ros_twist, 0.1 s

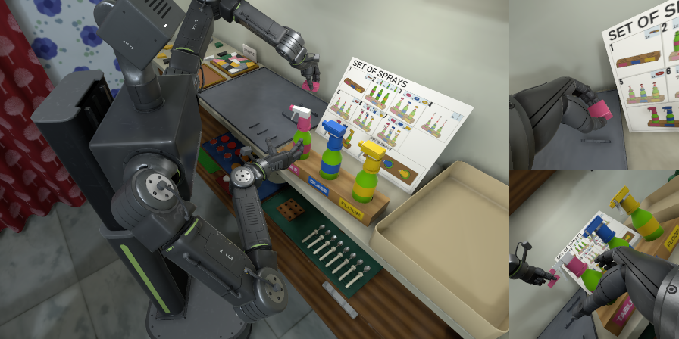R 368 132 984, 20 98 0, 98 -20 0, 81, tips 13 -11 103, 18 89 104, 3 89 105, -10 90 102, -23 85 87. L 494 393 1020, 22 -12 -97, -49 -87 0, 23, tips 14 -20 105, 21 -56 105, 6 -56 105, -9 -36 47, -18 -35 43. Base. Camera 285 -565 1569, -1 70 -71, 100 -2 -4

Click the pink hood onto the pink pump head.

right_twist: {linear: {x: 0.000, y: 0.000, z: 0.000}, angular: {x: 0.00, y: 0.00, z: 0.00}}
right_gripper: {position: 0.081}
right_thumb: {thumb_x: 0.000, thumb_y: 0.000, thumb_z: 0.000}
right_index: {index_x: 0.000, index_y: 0.000, index_z: 0.000}
right_middle: {middle_x: 0.000, middle_y: 0.000, middle_z: 0.000}
right_ring: {ring_x: 0.000, ring_y: 0.000, ring_z: 0.000}
right_little: {little_x: 0.000, little_y: 0.000, little_z: 0.000}
left_twist: {linear: {x: -0.011, y: -0.212, z: 0.104}, angular: {x: -0.02, y: 0.02, z: -0.12}}
left_gripper: {position: 0.008}
left_thumb: {thumb_x: 0.000, thumb_y: 0.000, thumb_z: 0.000}
left_index: {index_x: 0.000, index_y: 0.000, index_z: 0.000}
left_middle: {middle_x: 0.000, middle_y: 0.000, middle_z: 0.000}
left_ring: {ring_x: 0.000, ring_y: 0.000, ring_z: 0.000}
left_little: {little_x: 0.000, little_y: 0.000, little_z: 0.000}
cmd_vel: {linear: {x: 0.000, y: 0.000}, angular: {z: 0.00}}
